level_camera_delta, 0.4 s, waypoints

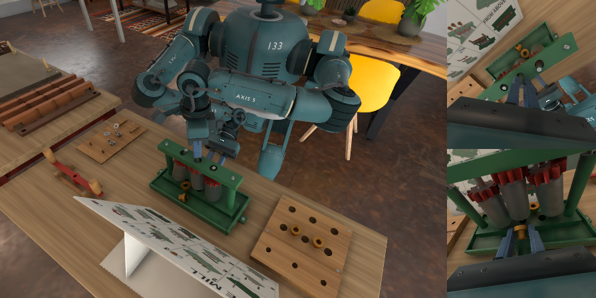R -18 614 493, -41 43 -81, -89 0 45, 28. L -48 466 444, 0 100 -1, -16 1 99, 10. Base. Camera 1475, 3 72 70, 100 -5 0

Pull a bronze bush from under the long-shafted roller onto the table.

R500499501500500500472 L500496502499512500490 B500500500
